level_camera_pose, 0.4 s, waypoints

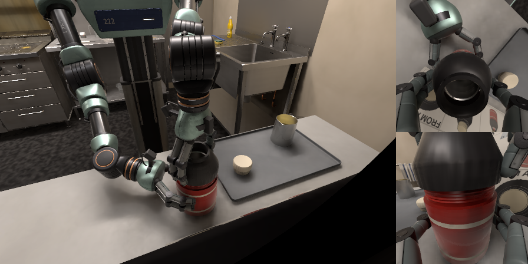R -16 402 335, 97 13 -21, -21 0 -98, 96, tips 0 -57 146, 12 56 147, -12 56 147. L -9 321 333, 1 100 0, 61 0 79, 98, tips 0 58 146, 12 -56 147, -12 -56 147. Base. Camera 462, -1 58 82, 100 1 0
R496600334597513479479500402096t500500500i500500500m500500500 L498580333501600500561500579098t500500500i500500500m500500500 B500500500

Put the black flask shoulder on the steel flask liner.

R496601334597513479479500402081t500535497i500471499m500471499 L498584334501600500562499579083t500464497i500529499m500528499
